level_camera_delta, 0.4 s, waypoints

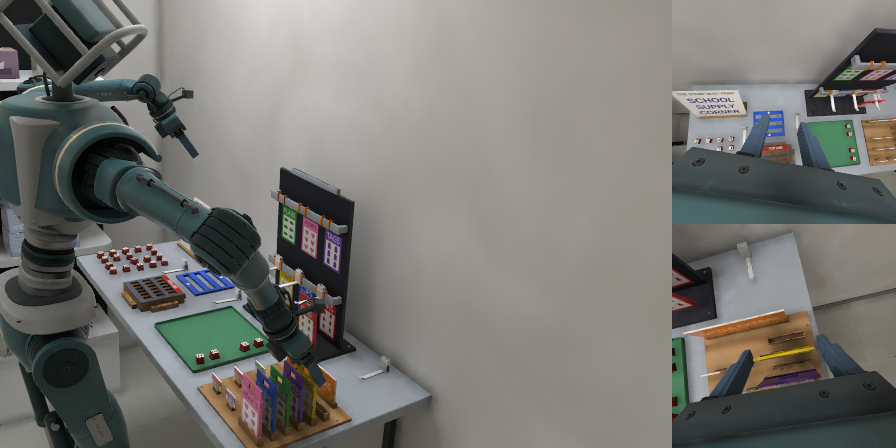R -8 749 1188, 41 87 29, 58 0 -82, 88. L -372 450 1793, 53 82 20, 35 0 -94, 40. Base. Camera 866, 2 34 94, 100 -7 0

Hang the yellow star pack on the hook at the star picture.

R500507500500500500500 L500500500 B500500500
